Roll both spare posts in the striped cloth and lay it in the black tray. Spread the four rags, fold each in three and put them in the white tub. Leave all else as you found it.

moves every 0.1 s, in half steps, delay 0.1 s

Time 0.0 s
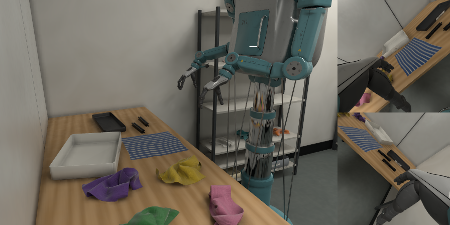C517 R530586687500600500407500462096t515488623i521606624m504606625e609513668 L547579548500600500593500538096t515512623i521394624m504394625e624533508

hold
B504497500
B512489500
B524480500
B534471500
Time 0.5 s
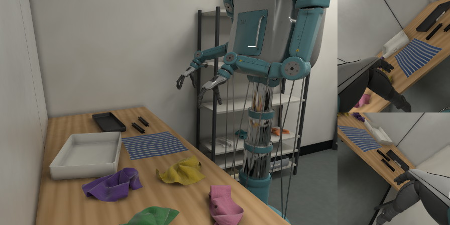C517 R527585688500600500407500462096t515488623i521606624m504606625e607513668 L543579550499600500593500538096t515512623i521394624m504394625e622533509

B541466499
B543464499
B540466500
B533472500
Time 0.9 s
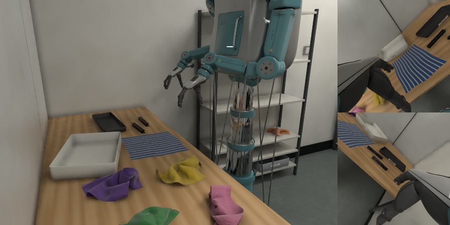C517 R504586696500600500407500463096t515488623i521606624m504606625e586513675 L520579557500600500593500538096t515512623i521394624m504394625e601533515

B524480500
B512489500
hold
hold
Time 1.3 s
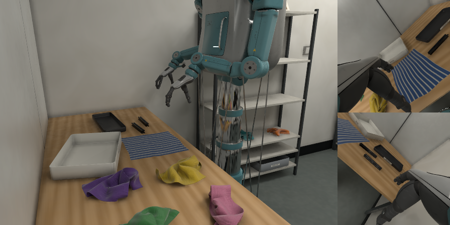C517 R492586700501600500407501462096t515488623i521606624m504606625e572513680 L509579561500600500593500538096t515512623i521394624m504394625e587533520

hold
hold
hold
hold
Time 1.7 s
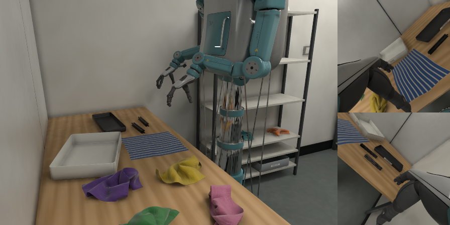C517 R494585699500600500407500463096t515488623i521606624m504606625e573513680 L510579561500600500593500538096t515512623i521394624m504394625e588533520

hold
hold
hold
R498500496 L500498498
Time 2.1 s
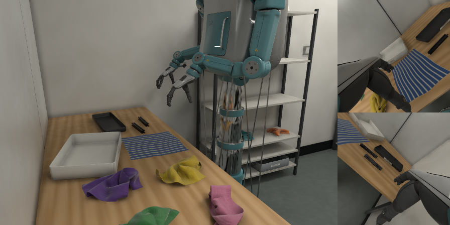C517 R494586699500600500407500463096t515488623i521606624m504606625e573513680 L510579561500600500593500538096t515512623i521394624m504394625e587533520

R489492479t500503501i500498501m500499500 L501490488500504500500t500498501i500502501m500501500
R480484459500498500500t500507502i500495501m500497500 L503482478500508500500t500493502i500505501m500503500
R473478443t500501500i500499500m500499500 L502476470500510500500t500496501i500504501m500504500
R471474435500498500500t500508502i500495501m500496500 L504474466500510500500t500491502i500506501m500506500
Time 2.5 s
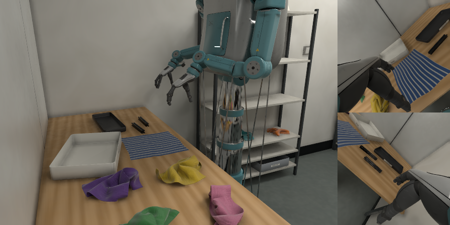C517 R491583694500600500408500462096t515492624i521602625m504605625e573513679 L510576558500600500594500534096t515508624i521398625m504396625e588533517

R466472432500498500500t500501500i500498500m500498500 L504470462500512500500t500498500i500502500m500502500
R464470426t500504501i500496501m500499500 L504468460500514500500t500496500i500505500m500505500
R462470420500496500500t500511502i500492502m500497501 L504466458500514500500t500500499i500501500m500501500
R460468418t500503500i500496500m500495500 L504464456500514500500t500493501i500504501m500504500
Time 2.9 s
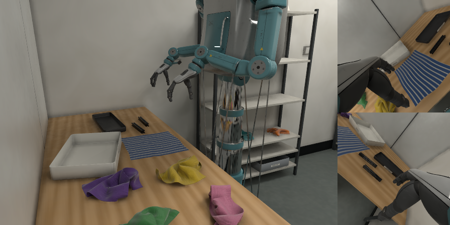C517 R484578681500600500408500461091t515495625i521599626m504603625e573514678 L511571551500600500596500527088t515504625i521402626m504400625e590533509

R458466416498496500500t500501499 L504462454500514500500t499500500i500501500
R457466414m500494499e467526478 L506462454500516500500t500496500i500504500m500508500e501484442
R457466412500496500500t500500499i500498499m500495500 L505462452500516500500t500499499i500507499m500505500e501480440
R455464412t500503500i500496500m500495500 L505462452500514500500t500496499i500504499m500507500e503478442
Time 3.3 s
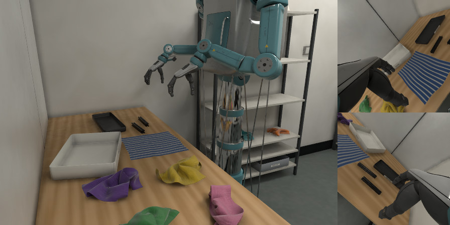C517 R475571662500600500409500459082t515499625i521595626m504596625e567518675 L512562540500600500599500515079t515500625i521406626m504406625e591530498

R455464412t500504500i500496500m500495500 L505462452500514500500i500503500m500505500
R457466414498498500500t500504500i500495500m500495500 L506464454500516498500t500494500i500505500m500505500
R459466414498496500500t500504500m500495500 L504464454500516498500t500495500m500505500
R460466416500496502500t500504500i500496500m500495500 L504464456500514500500t500492500i500507500m500505500
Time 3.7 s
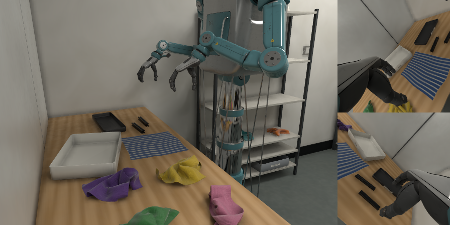C517 R465563643501600500410500457072t515503625i521589625m504590625e557524670 L513554530500600500600500504067t515495624i521413626m504412625e592525486

R460468420500496502500t500504500i500495500m500495500 L506464456500514500500t500495500i500505500m500505500
R462470424t500504500i500495500m500495500 L506466458500514500500t500495500i500505500m500505500
R464472430500498500500t500504500i500495500m500495500 L504470462500512500500t500496500i500505500m500505500
R466474434500498500500t500504500i500495500m500495500 L502472464500510500500t500496500i500505500m500505500
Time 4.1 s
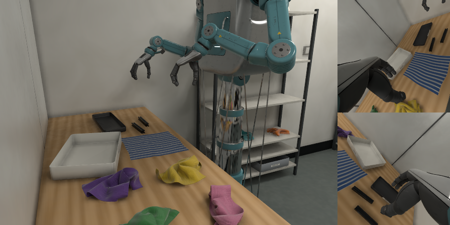C517 R458557629500600500411500455063t515507625i521584625m504585625e544527663 L514548522500600500600500495056t515489624i521419625m504418625e593519476

R471476439t500504500m500496500 L502474468500510500500t500496500i500505500m500505500
R475480449500498500500t500504500e460506462 L505478472500510500500t500496500i500504500m500505500
R484488469t500504500 L503486484t500496500
Ri500497500m500498500 Lt500499500i500502500m500501500
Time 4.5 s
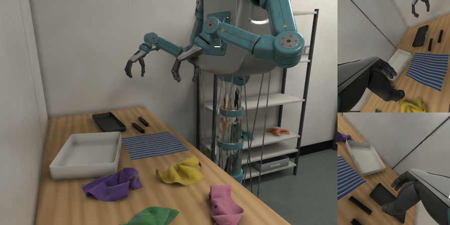C517 R451552615500600501411500454053t515512625i521580625m504580625e534528655 L515542515500600500599500486044t515484624i521425625m504424625e595513468

Rt500508499i500494499m500497499 Lt500494499i500505499m500502499
Rt500501500i500501500m499500500 Lt500499500i501500500m500501500
Ri500502500m500501500 Lt500497500i500501500m500501500
R500502500 L500504498t500501500i500497500m500499500
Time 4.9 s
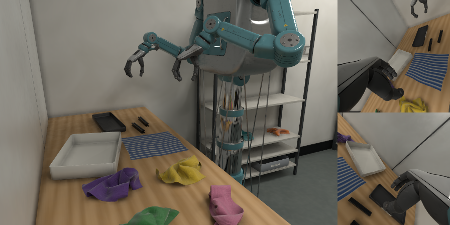C517 R451552615500600500411500454046t515516624i521577625m504578625e533528654 L515542515500600500599500486038t515480624i521428625m504426625e595512468

R500510500i500501500e498506508 L500510498e500510500
R500522500e497516514 L500522500e498524502
R500534500e495528516 L500534500e498538504
R500542500e497536512 L498542500e500546504
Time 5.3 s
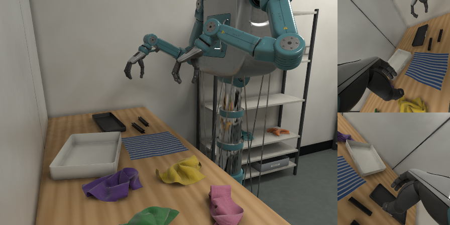C517 R451554615500600501411500454049t515515625i521579625m504579625e533530655 L515544515500600500599500486040t515481624i521426625m504425625e595515468

R500550500e499540512 L500550500e502550506
R500552500e501540510 L500554500e502550506
R500548500e498540508 L500548500e500548504
R500548500e498540508 L500546500e500546502
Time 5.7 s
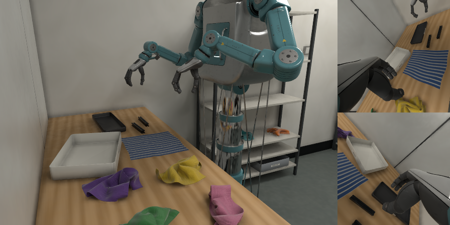C517 R451564615500600501411500454049t515515625i521579625m504579625e532538658 L515554515500600500599500486041t515481624i521425625m504425625e596525469

R500546500e498540508 L500546500e500546502
R502542500e498540508 L500542500e498546500
R500542500e496540506 L500542500e496546500
R500544500e496542506 L500544500e498546500
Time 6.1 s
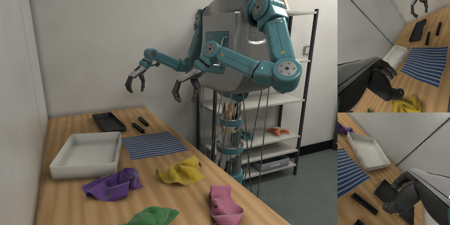C517 R451575615500600501411500454049t515515625i521579625m504579625e532546660 L515565515500600500599500486041t515481624i521425625m504425625e596534469

R500546500e496542506 L500546500500500498500e498548502
R500544500e496540506 L500544500e498548502
R500544500e496540506 L500544500e500546500
R500542500e496540506 L500542500e500544500
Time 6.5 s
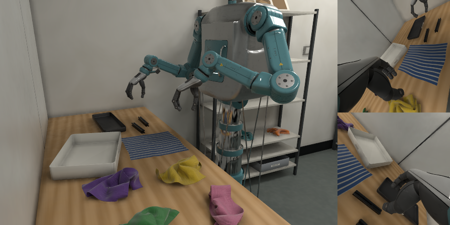C517 R451584615500600501411500454049t515515625i521579625m504579625e532555661 L515574515501600500599500487041t515481624i521425625m504425625e595544469

R500540500e496540506 L500540500e500544500
R500540500e496538506 L500540500e500544500
R500542500e496538508 L500542500e500544500
R500540500e494538508 L500540500e500544500
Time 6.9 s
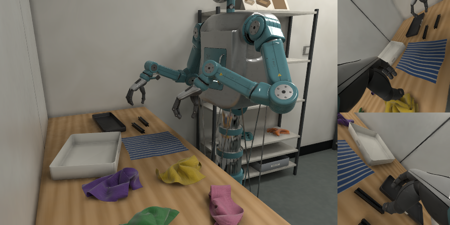C517 R451593615500600500411500454049t515515625i521579625m504579625e531563662 L515583515501600500599499487041t515481624i521425625m504425625e595553469

R500540500e495538510 L500540500e500546500
R500536500e493536510 L500536500e498546500
R500526500e491532511 L500526500e494542498
R500514500e493518510 L500514500e496528500
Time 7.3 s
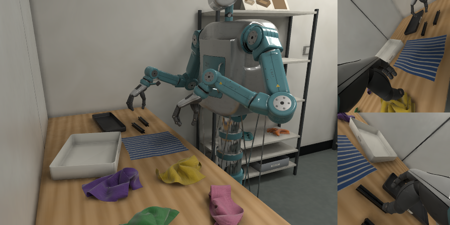C517 R451600615500600500411500454049t515515625i521579625m504579625e530571664 L515590515500600500599500486041t515481624i521425625m504425625e595563469

R500504500e496504508 L500504502500500502500
hold
L500502500500500500500
hold
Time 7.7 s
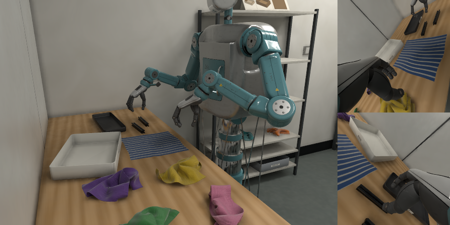C517 R451601615500600500411500454049t515515625i521579625m504579625e529573666 L515591515500600500599500486041t515481624i521425625m504425625e594566470

hold
R500516496
R500532492t500501500
R501546488498498500500i500499500m500499500
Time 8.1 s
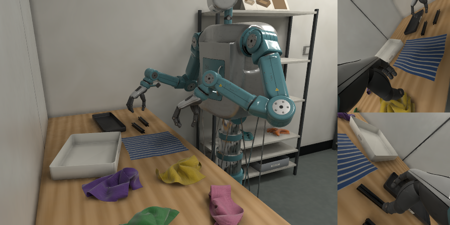C517 R451603614500600500411500454049t515515625i521579625m504579625e529573666 L515592515500600500599500486041t515481624i521425625m504425625e594566470

R501552488t500502500i500498500m500498500
R501556490t500504499m500499500
R500556494t500501500m500499500
R500556498t500503500i500498500m500499500
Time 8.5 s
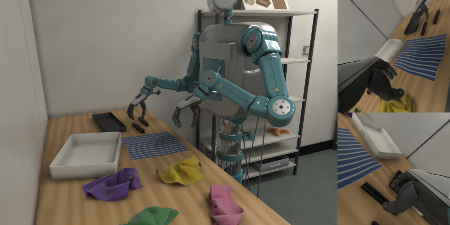C517 R451614612500600500412500453045t515517624i521577625m504578625e532575663 L515592515500600500599500486041t515481624i521425625m504425625e594566470

R500554500t500499500i501500500m500501500
R500548500500500500500i500499500m500499500
R500540498t500499500
R500524498
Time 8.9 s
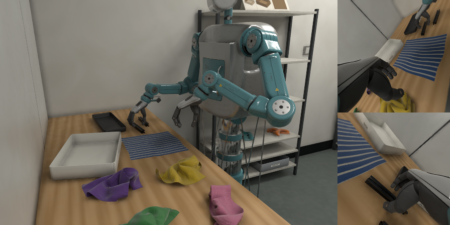C517 R451625612500600500412500453045t515517624i521577625m504577625e534576661 L515592515500600500599500486041t515481624i521425625m504425625e594566470

R500508500
hold
Rt500503500i500497500m500498500
Rt500508500i500492500m500492500
Rt500512500i500488500m500489500
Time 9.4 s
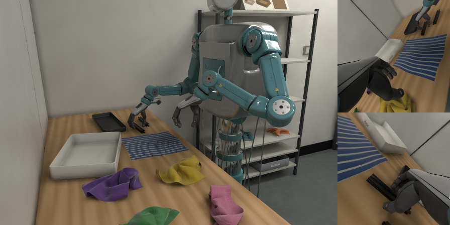C517 R451627612500600500412500453043t515517624i521576625m504576625e534577660 L515592515500600500599500486041t515481624i521425625m504425625e594566470

Rt500511500i500488500m500488500
Rt500511500i500488500m500488500
Rt500509500i500494500m500495500
Rt500498500i500499500
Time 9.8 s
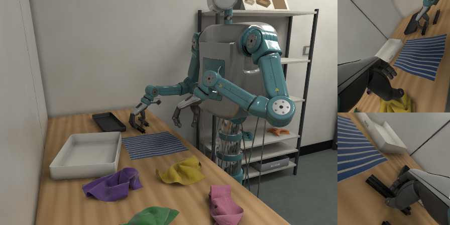C517 R451627612500600500412500453018t515530625i521562626m504563625e534577660 L515592515500600500599500486041t515481624i521425625m504425625e594566470

Rt500506498i500495498m500499499
Rt501514495i499490496m500496498
Rt502520493i499487495m500494497
hold
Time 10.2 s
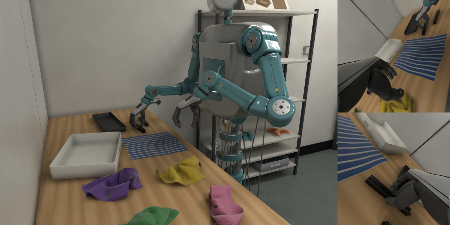C517 R451627612500600500412500453017t515530625i521561626m504562625e534577660 L515592515500600500599500486041t515481624i521425625m504425625e594566470

Rt502519494i500487496m500493498
hold
hold
hold
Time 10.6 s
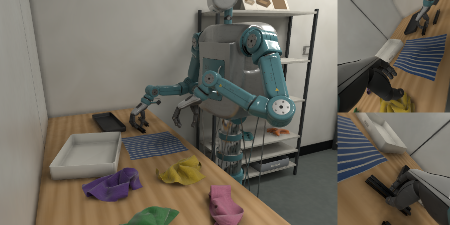C517 R451627612500600500412500453015t515531624i522560626m504561625e534577660 L515592515500600500599500486041t515481624i521425625m504425625e594566470

R502480498
R502460496
R504454494
R505460488
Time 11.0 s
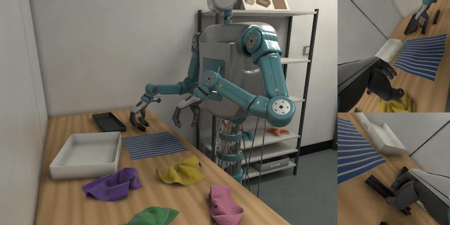C517 R451624611500600500412500453015t515531624i522560626m504561625e534576661 L515592515500600500599500486041t515481624i521425625m504425625e594566470

R511472479
R519482471
R526488459
R533488448
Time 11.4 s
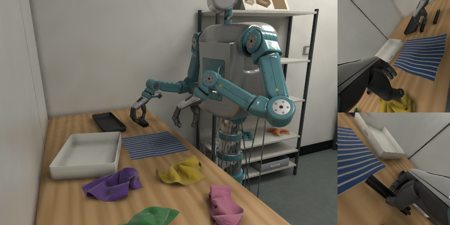C517 R454617608500600500412500453015t515531624i522560626m504561626e534577660 L515592515500600500599500486041t515481624i521425625m504425625e594566470

R539490438
R542492432
R544494428
R544494428
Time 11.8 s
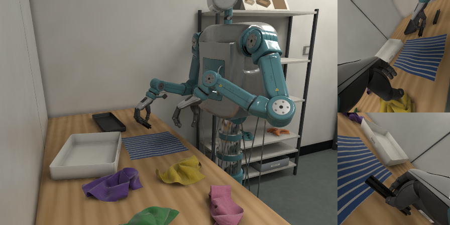C517 R460615597500600500412500453015t515531624i522560626m504561626e537580653 L515592515500600500599500486041t515481624i521425625m504425625e594566470

R544498432500502498500
R542500432500504498500e508508464
R542504430500506500500e500506470
R542508430500506500500e493504474
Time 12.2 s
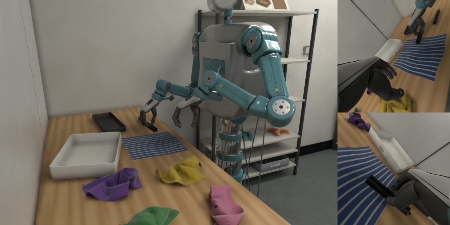C517 R469614582501600500411500454015t515531624i522560626m504561626e540583643 L515592515500600500599500486041t515481624i521425625m504425625e594566470

R542510432500506500500e487502477
R539512438500506500500e479500481
R531514448498506500500e479500483
R526516459498506498500e481500485
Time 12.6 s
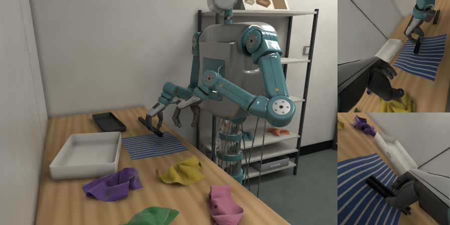C517 R479616566500600500409500458015t515531624i522560626m504561626e537583638 L515592515500600500599500486041t515481624i521425625m504425625e594566470

R519520471e480498491
R509526482500504500500e476496499
R505536490e476496505
R502540494e486498505
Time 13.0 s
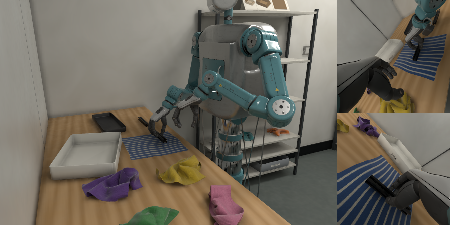C517 R483620560501600500408500461015t515531624i522560626m504561626e533583636 L515592515500600500599500486041t515481624i521425625m504425625e594566470

R502528498e496500502
hold
R500500500
hold
